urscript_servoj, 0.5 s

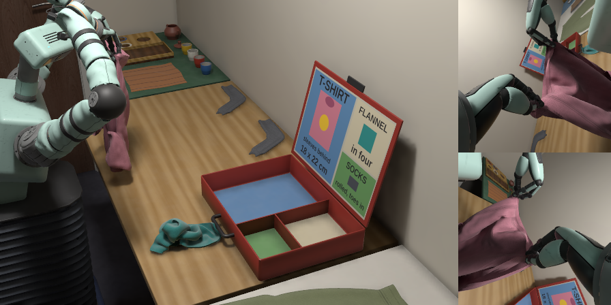R joints 143 74 -52 116 142 -108 77, 375 -89 1214, 26 0 -97, 72 66 19, 0, tips 12 33 105, 18 42 106, 3 40 105. L joints 137 68 -44 116 142 -114 82, 375 76 1214, 26 -1 -96, -71 67 -20, 0, tips 11 -40 102, 17 -35 103, 2 -43 107. Torso joints 122. Base. Camera 49 -1792 1882, 32 80 -51, 92 -38 -2
servoj([2.4877, 1.2925, -0.9116, 2.0314, 2.4824, -1.8779, 1.3376]) # right
rq_move(255) # right
set_thumb([0.012, 0.033, 0.105]) # right
set_index([0.018, 0.042, 0.106]) # right
set_middle([0.003, 0.040, 0.105]) # right
servoj([2.3848, 1.1932, -0.7637, 2.0181, 2.4718, -1.9962, 1.4382]) # left
rq_move(255) # left
set_thumb([0.011, -0.040, 0.102]) # left
set_index([0.017, -0.035, 0.103]) # left
set_middle([0.002, -0.043, 0.107]) # left
set_torso([0.122])
set_base([0.000, 0.000, 0.0000])

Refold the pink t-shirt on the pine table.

servoj([2.3921, 1.3198, -0.9031, 2.1232, 2.3894, -1.7995, 1.3336]) # right
rq_move(254) # right
set_thumb([0.019, 0.073, 0.080]) # right
set_index([0.014, 0.014, 0.089]) # right
set_middle([0.004, 0.027, 0.096]) # right
servoj([2.2865, 1.2095, -0.7555, 2.1032, 2.3820, -1.9326, 1.4319]) # left
set_thumb([0.018, -0.071, 0.081]) # left
set_index([0.014, -0.016, 0.089]) # left
set_middle([0.005, -0.026, 0.096]) # left
